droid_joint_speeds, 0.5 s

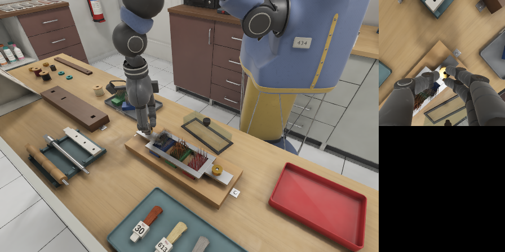R joints -8 131 -10 115 -54 29 -62, 552 -638 87, -1 0 -100, -99 -10 1, 11, tips 0 -16 177, 15 17 179, -15 17 179. Torso joints 497. Base. Camera 1036 -486 512, -75 -3 -66, -3 100 -1

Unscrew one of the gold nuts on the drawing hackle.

[-0.02, 0.17, -0.14, 0.04, 0.26, 0.04, -1.78, 0.90, 0.000, 0.000, 0.000, 0.000, -0.004, 0.000, 0.000, -0.002, 0.000, 0.000, 0.000, 0.000, 0.000]
